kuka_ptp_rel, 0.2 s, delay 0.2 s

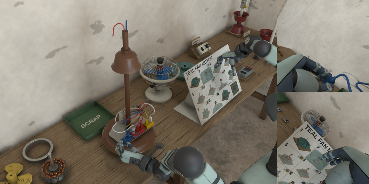R joints 170 19 31 76 59 -49 -41, 500 -240 314, 0 0 -100, 100 0 0, 81, tips 13 -10 103, 18 89 104, 3 90 105, -11 90 102. L joints 164 25 0 138 37 71 86, 518 343 172, 96 -25 -10, -26 -94 -22, 7, tips 11 -28 104, 20 -46 106, 6 -49 105, -8 -36 48. Torso joints 476. Camera -159 769 1060, 63 -47 -61, -60 -80 0

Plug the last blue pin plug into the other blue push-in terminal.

R: PTP_REL {A1 0.05, A2 0.08, A3 0.03, A4 0.12, A5 0.00, A6 0.07, A7 0.03}
L: PTP_REL {A1 -0.75, A2 -4.56, A3 -7.72, A4 0.30, A5 -20.03, A6 -1.48, A7 -8.38}
L: GRIP(0.0)
